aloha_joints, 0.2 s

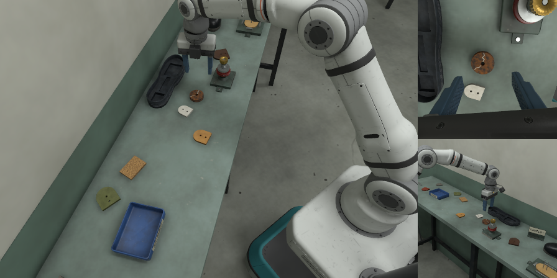R joints -11 39 71 0 70 56, 690 117 124, -1 0 -100, -71 -71 1, 66. Torso joints 444. Camera 105 509 736, 46 -33 -82, -60 -80 -1
[-0.185, 0.684, 1.241, -0.003, 1.225, 0.973, 0.60, 0.444]

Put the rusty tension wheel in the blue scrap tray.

[-0.207, 0.711, 1.274, -0.004, 1.164, 0.848, 0.60, 0.444]
